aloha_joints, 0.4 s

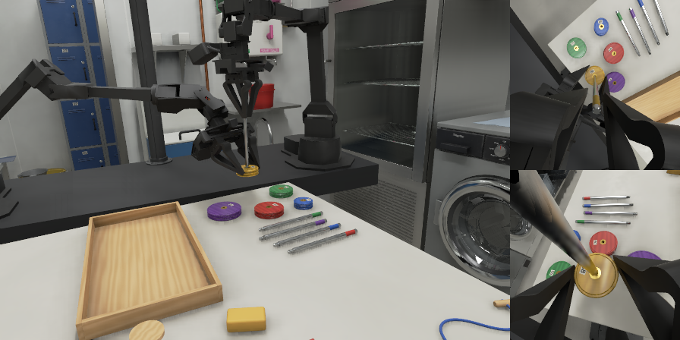R joints 77 50 47 -40 59 -117, 316 144 78, 63 31 -71, 46 -89 3, 47. L joints 53 9 80 -2 90 -82, 312 146 198, 4 0 -100, 71 -70 3, 20. Camera 1004 -85 294, -90 32 -29, 35 94 -5
[0.924, 0.158, 1.397, -0.028, 1.564, -1.428, 0.30, 1.345, 0.868, 0.820, -0.699, 1.022, -2.044, 0.71]

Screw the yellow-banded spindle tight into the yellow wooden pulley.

[0.923, 0.158, 1.396, -0.025, 1.573, -0.535, 0.30, 1.345, 0.868, 0.820, -0.699, 1.022, -2.044, 0.63]
